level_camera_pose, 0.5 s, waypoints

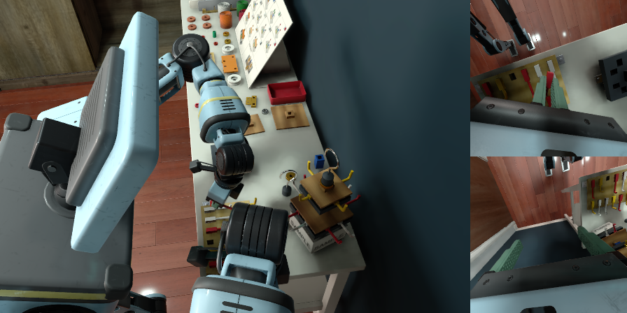R 13 655 266, 0 100 0, -13 0 99, 110. L -79 903 637, -26 96 12, 41 0 91, 11. Base. Camera 1837, -3 75 66, 100 3 0
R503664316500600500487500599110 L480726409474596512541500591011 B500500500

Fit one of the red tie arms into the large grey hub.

L483723432485596525586500551000
